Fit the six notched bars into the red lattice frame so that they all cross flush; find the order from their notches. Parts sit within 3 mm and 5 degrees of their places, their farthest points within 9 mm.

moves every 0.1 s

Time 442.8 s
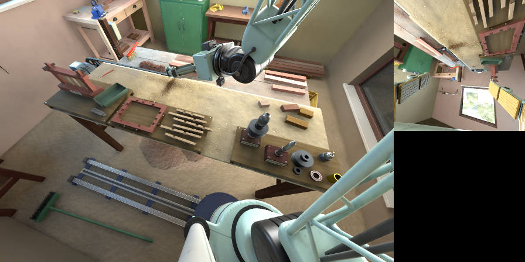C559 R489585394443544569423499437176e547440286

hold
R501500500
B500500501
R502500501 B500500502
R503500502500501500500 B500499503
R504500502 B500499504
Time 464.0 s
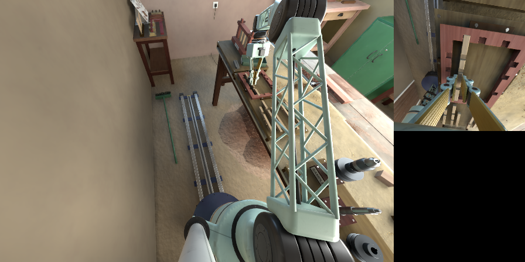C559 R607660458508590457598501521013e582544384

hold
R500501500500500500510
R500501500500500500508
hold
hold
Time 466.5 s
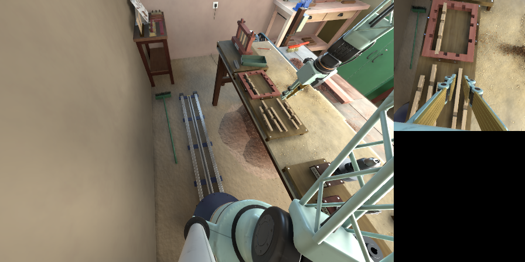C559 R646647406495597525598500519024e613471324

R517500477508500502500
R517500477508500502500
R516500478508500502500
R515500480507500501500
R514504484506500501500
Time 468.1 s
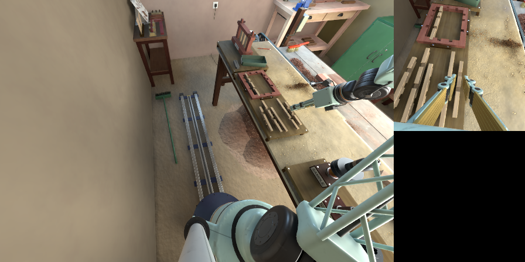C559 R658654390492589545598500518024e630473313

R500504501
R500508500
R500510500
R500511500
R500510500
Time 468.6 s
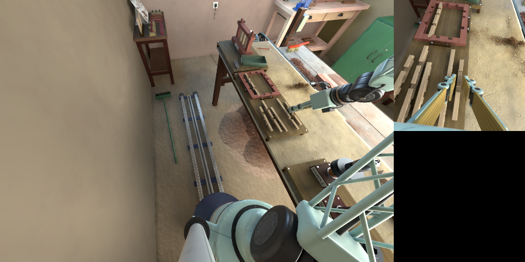C559 R658659390491589544598500518024e632476315

R500507500
R500505500
R500503500
hold
hold
R500500500500500500476
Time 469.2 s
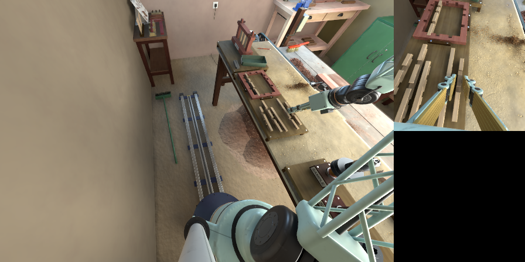C559 R658661390492589545598500518024e633477316

hold
hold
hold
hold
hold
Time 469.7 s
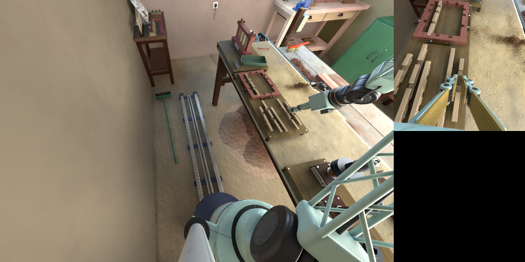C559 R658661390492589545598500518014e633477316

hold
hold
R500495500
R500489500
R499479500500501500500
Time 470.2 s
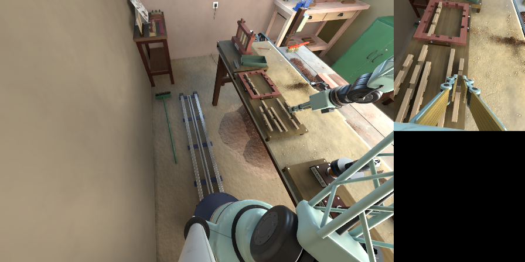C559 R658659390492589545598500518013e633476315

R498471503499501501500
R495468508498503503500
R493473515497505505500
R490483524497508507500
R487491528496510508500
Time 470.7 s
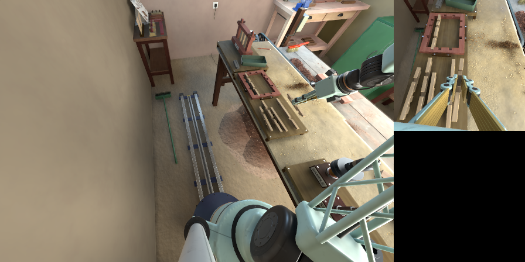C559 R655645396490590542599507510013e624469312

R485497532495512508500
R484498533494513508500
R484499534494514507500
R484500534494514506500
R484500534494514504500
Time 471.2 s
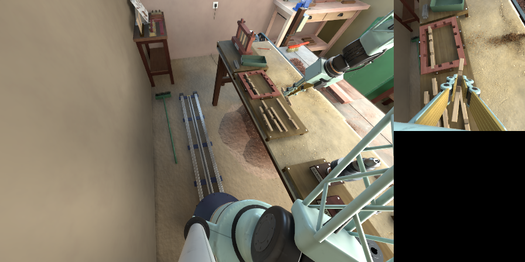C559 R647644412486593533597519486013e618473323

R484500534494515503500
R484500534494515501500
R485499534494516500500
R484499534494517499500
R484500534495517498500
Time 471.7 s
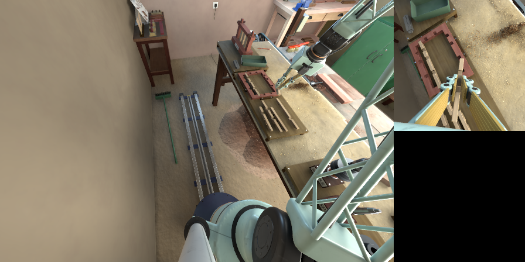C559 R639644430492597524588518457013e609479335

R484500533496517496500
R485500533497517495500
R484501533498518494500
R485500533499518493500
R485499532501518493500
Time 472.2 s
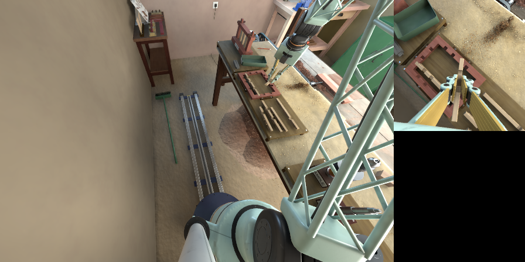C559 R631644447506598517572507431013e597486347

R485500531502518493500
R485500531503518492500
R486500530504518491500
R487501529506518491500
R487500529508517492500
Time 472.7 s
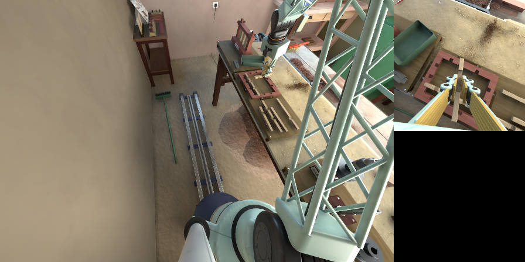C559 R624644463524596516546503411013e584493357

R487501528508516492500
R488502525508514493500
R490506521508512494500
R492515516507510495500
R495520511506507496500
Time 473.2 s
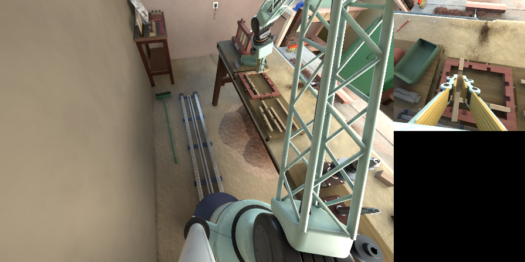C559 R618647475539590520524511403013e574501364

R497521507504504497500
R498517503
R500513500
R501508499
R500503500
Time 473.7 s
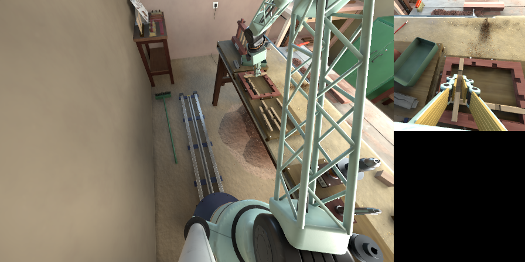C559 R617655477542588521521514403013e572506368

R500500500
hold
hold
R500503500
R500506500
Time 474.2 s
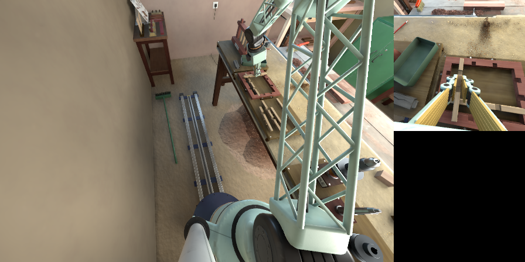C559 R617656477542588521521514403013e572506368

R500507500
R500506500501500500500
R500504500
R501504499
R500503498499500500500
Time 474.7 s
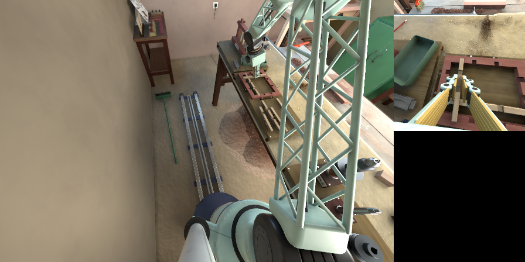C559 R617659477542588522521514403013e572508369

R500502499498500500500
R500503500496500499500
R501503501493500499500
R500505502492500498500
R500506503493500498500
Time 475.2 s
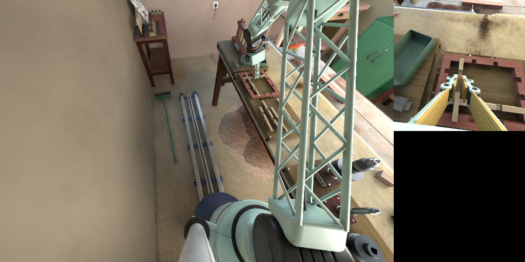C559 R617660477542590513520504402013e572514372

R500503502496500498500
hold
hold
hold
R499502500500500500510
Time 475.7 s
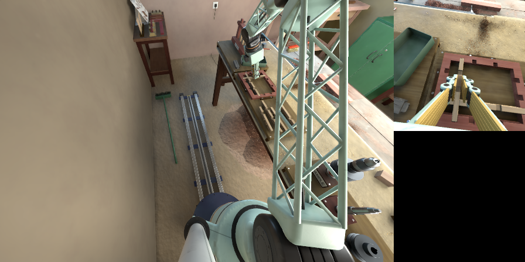C559 R617661478544589510520501402013e571516374

R499502500500500500508
hold
hold
R500497500
R500492500
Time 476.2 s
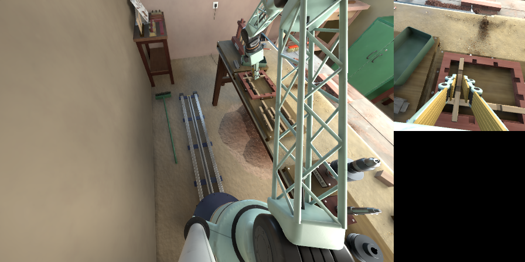C559 R617661478544589510520501402022e571517374

R500484499
R500475498500501500500
R500472493499503502500
R501474487499506504500
R502481479499510506500
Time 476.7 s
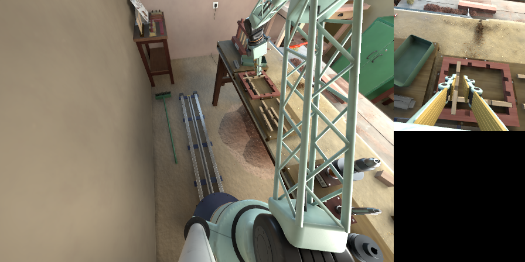C559 R617649475542590508516501401021e571509370

R502490471499514508500
R502497466498516510500
R502500464499517511500
R502500464500517511500
R502500464500517511500
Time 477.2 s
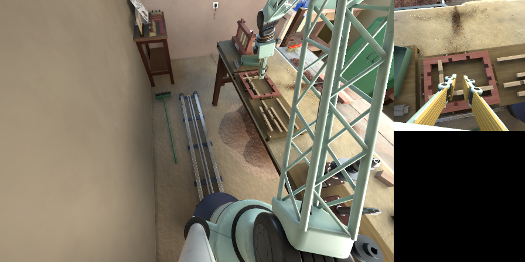C559 R618647458528596499489502401022e578499363

R502500464500517511500
R502501464501517511500
R502501464501517511500
R502500463502518511500
R502500464503517510500
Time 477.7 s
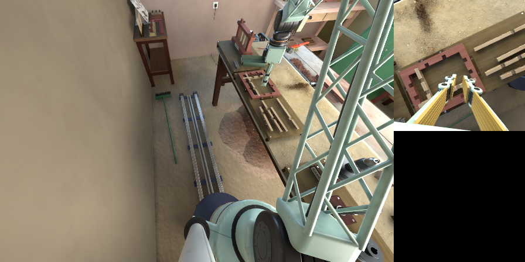C559 R619647440510599497460502408022e587489353

R502500464504517510500
R502500464504517510500
R502500464504517510500
R502499464505517509500
R502500464506517508500
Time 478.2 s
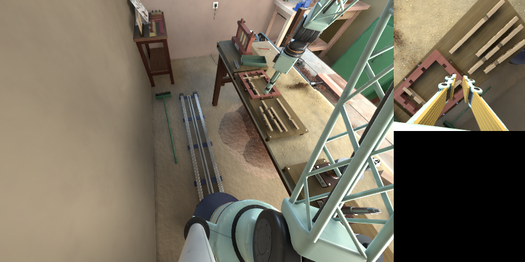C559 R619647421495600506434502425021e596477339

R503500464506516508500
R502500465506516508500
R502500466506516507500
R501499467507515506500
R502500469507514505500
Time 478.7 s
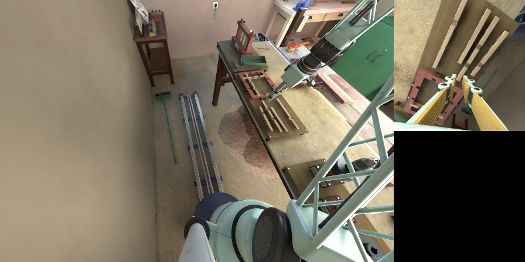C559 R621647403488597523415501448021e602468324

R502500473506513505500
R501500476505511504500
R501500480504510503500
R500501481504509502500
R500501482503508502500
